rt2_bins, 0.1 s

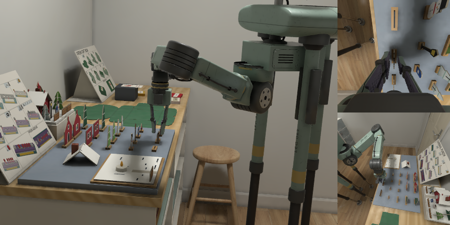R 481 -216 73, 0 0 -100, 93 -37 0, 20. Base. Camera 958 1400 516, -30 -93 -22, -96 29 5

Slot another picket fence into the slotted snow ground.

0 129 128 123 128 128 128 212 128 128 128
